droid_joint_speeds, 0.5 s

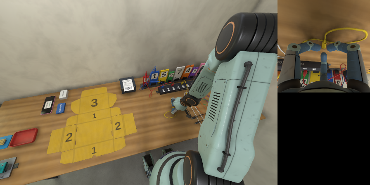R joints 28 32 135 -65 -15 -33, 335 -153 799, 26 5 -96, 31 94 13, 18, tips 0 -18 132, 15 9 131, -15 8 131. Torso joints 270. Base. Camera 43 192 1509, 56 -14 -82, -24 -97 0

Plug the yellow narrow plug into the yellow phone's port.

[-0.04, 0.02, -0.06, -0.47, 0.16, 0.64, 0.83, 0.000, -0.005, 0.001, 0.003, 0.003, 0.001, -0.003, 0.002, 0.001, 0.000, 0.000, 0.000, 0.000]
